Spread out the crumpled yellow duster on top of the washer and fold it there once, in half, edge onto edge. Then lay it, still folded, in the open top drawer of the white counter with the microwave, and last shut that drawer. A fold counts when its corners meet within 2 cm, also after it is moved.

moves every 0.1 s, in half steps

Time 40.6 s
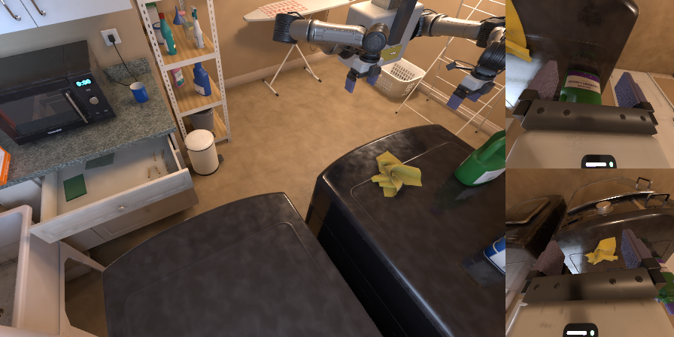C551 R598644464500600500591500541094e528607505 L690652444500600500591500542094e737619510

hold
B500497500
B500490500
B501480500
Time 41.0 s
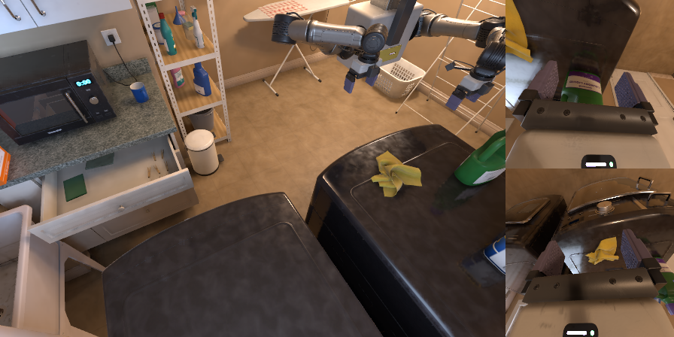C551 R596645463500600500591500541094e527607504 L688652443500600500591500542094e736619509

B501469500
B501459500
B501450500
B501443500
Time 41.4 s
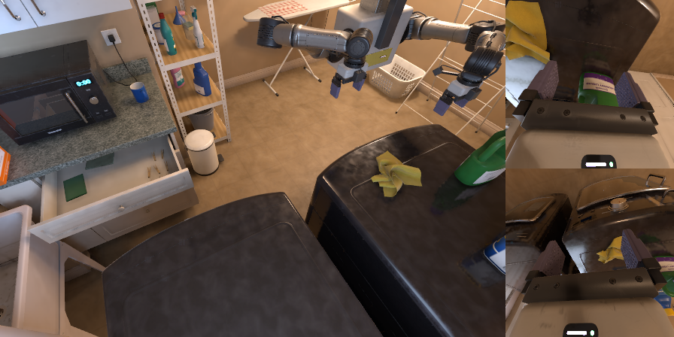C551 R580645455500600500591500541094e512607497 L672652435500600500591500542094e722619502

B501437500
B502433500
B502430500
B502430500
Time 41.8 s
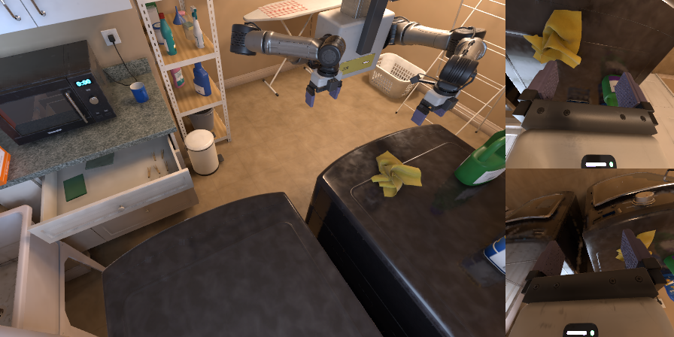C551 R554644442500600500591500541094e488607485 L646652423500600500591500542094e697619490

B501430500
B501433500
B502436500
B502442500
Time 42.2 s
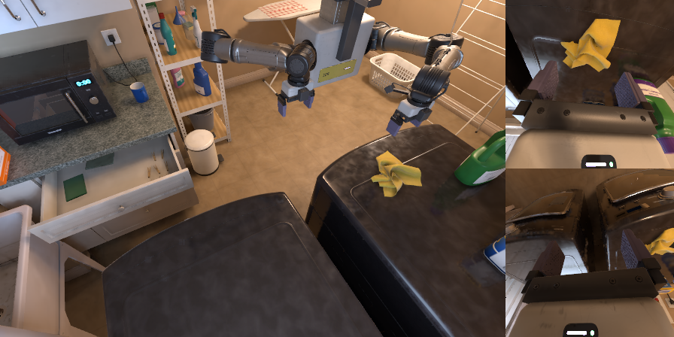C551 R529644430500600500591500541094e462607473 L621652411500600500591500541094e671619478

B501448500
B501456500
B501465500
B500475500
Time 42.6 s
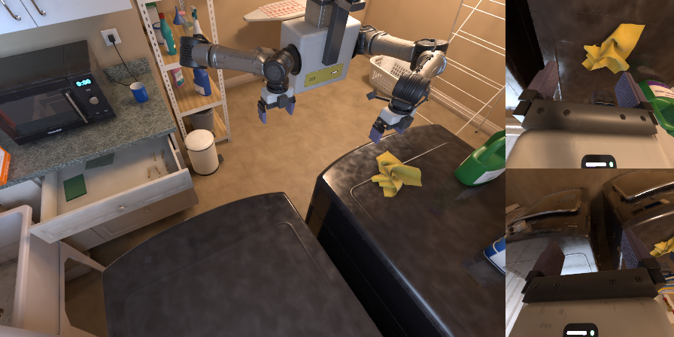C551 R513644423500600500591500541094e445607465 L605652403500600500591500542094e654619470

B500486500
hold
hold
hold
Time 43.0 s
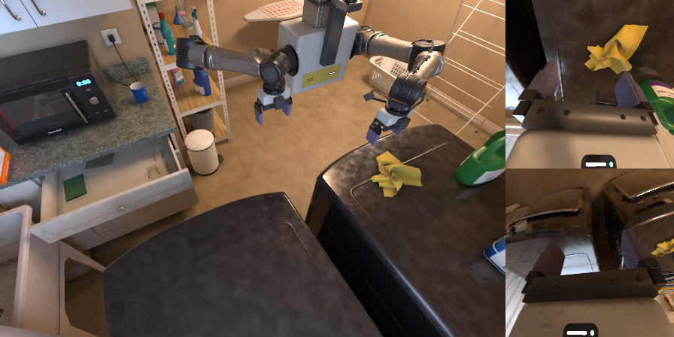C551 R512645422500600500591500541094e441607463 L604652402500600500591500542094e651619468

hold
hold
hold
R500500500500500500481 L519504496496540498494
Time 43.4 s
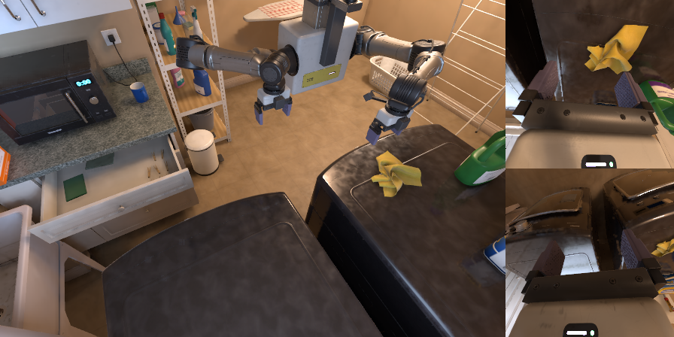C551 R512644422500600500591500541094e442607463 L604652402500600500592500539094e651619468

R500500500500500500462 L537508492492580495487
L547510491490598495500
R500500500500500500460 L547512491490600495480e541510512
R500500500500500500460 L547512489491602493500e541506516
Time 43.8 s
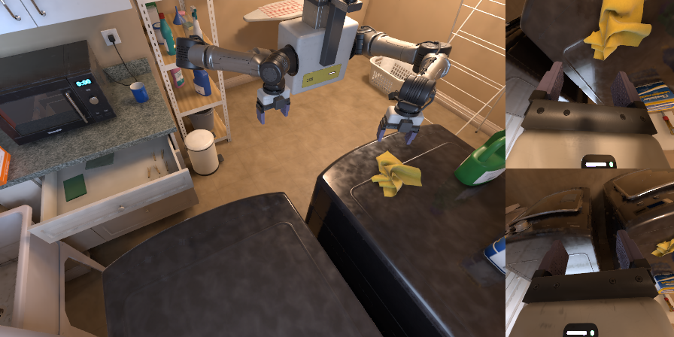C551 R511644422500600500591500541075e441607463 L613655400501600492596497471074e658621470

R500500500500500500460 L547514489491602493489
R500500500500500500460 L545518491491602491500
R500500500500500500468 L545522491489600487493
L545524491490600483500e535518514
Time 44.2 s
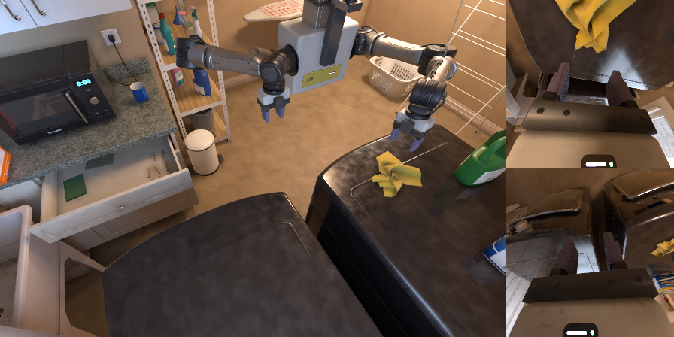C551 R511644422500600500591500541039e441607463 L623659398500599484551486415060e666625473

L547526489490600481493e533516513
L547530489490600481500e534514518
L545532491490600481494
L545536491490598479500
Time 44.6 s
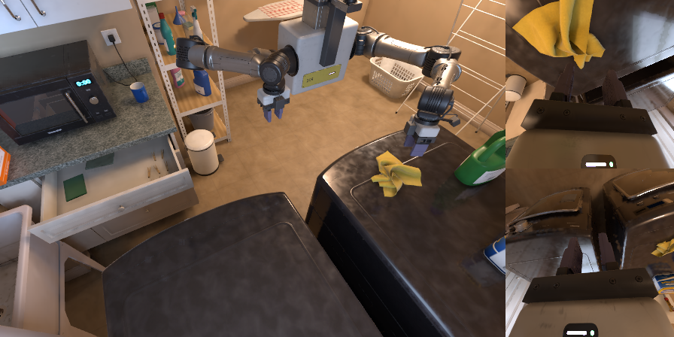C551 R512645422500600500591500541030e441607463 L633665396500597477480477405047e673629476

L545540491490598477493
L547544489491598475500
L547546489489598471493e530522519
L547546491487596468500e528518517
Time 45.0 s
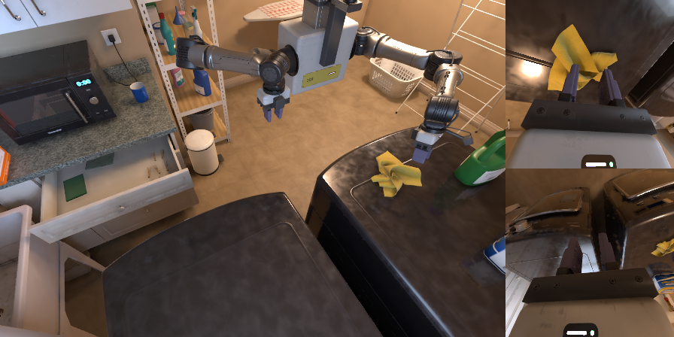C551 R511644422500600500591500541030e441607463 L642674394500595469420482443033e680635480

L545548491489596469494e528522521
L543550490489594469500
L541544490489586473500
L525528495494554483500
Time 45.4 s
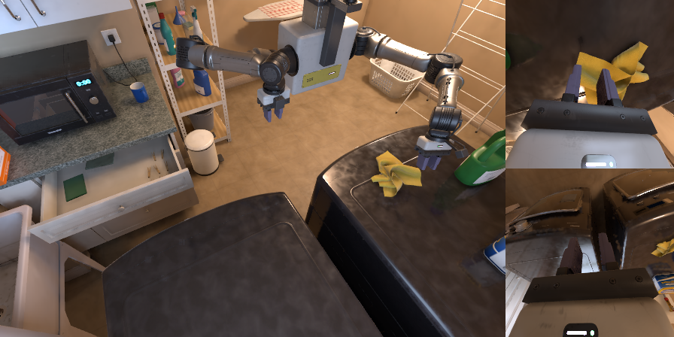C551 R511645422500600500591500541030e441607463 L651684392498593463400499503027e685640484

hold
hold
hold
hold
R498500500500502500500
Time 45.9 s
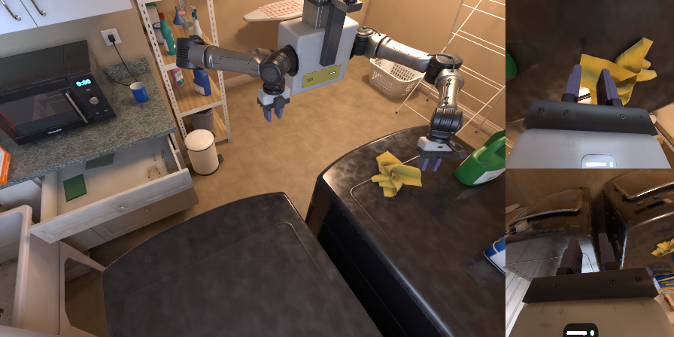C551 R511645422500600500591500541030e441607463 L652684392497593463400500506027e685641484

R496500496500506498500
R493502493500512496500
R491504489501518494500
R488504485499526490500
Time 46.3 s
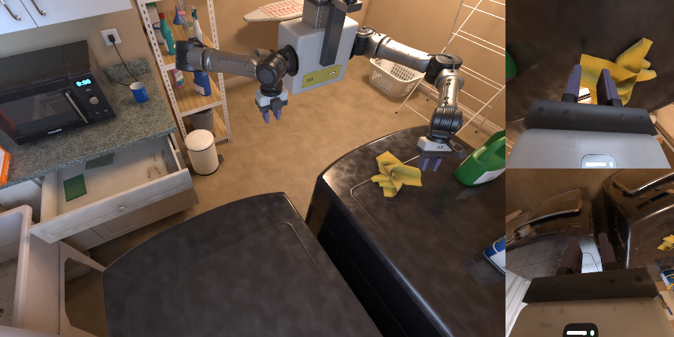C551 R510645420503600500595497532030e440609464 L651684392497593463400500506027e685641484

R484506480499532488500e483530506
R480510478501538486500e483534506
R479514474504544484500e483540504
R479516472506550483500
